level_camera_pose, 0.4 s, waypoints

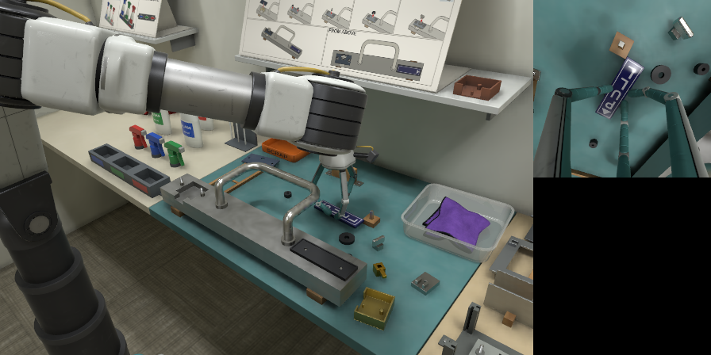R 129 648 870, 0 100 0, -72 0 -69, 28, tips 0 -27 198, 11 13 196, -12 13 196. Base. Camera 672, -4 52 85, 100 8 0
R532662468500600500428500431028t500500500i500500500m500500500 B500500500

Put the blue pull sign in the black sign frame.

R531626463500600500412500452013t500511497i496491498m503492498
